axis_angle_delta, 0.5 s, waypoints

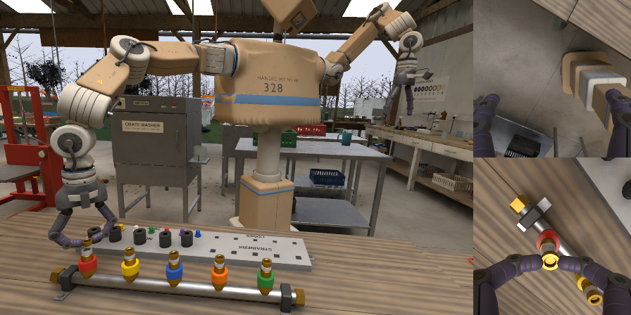R 282 -656 954, 0 1 -100, -25 97 1, 15, tips 0 -18 130, 0 13 130. L 304 358 1261, 0 0 -100, 0 -100 0, 126, tips 0 75 146, 0 -74 147. Base. Camera 848 -580 1275, -87 44 -23, 44 90 4

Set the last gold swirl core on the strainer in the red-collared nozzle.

right position: 0.0 -0.5 -0.3; rotation: -0.98 -0.10 -0.18 0.6; gripper: 0.0; thumb: 0.0 1.6 -1.1; index: 0.0 -2.7 -2.0
left position: 0.0 0.0 0.0; rotation: -0.98 -0.17 0.12 0.1
base: 0.0 0.0 0.0
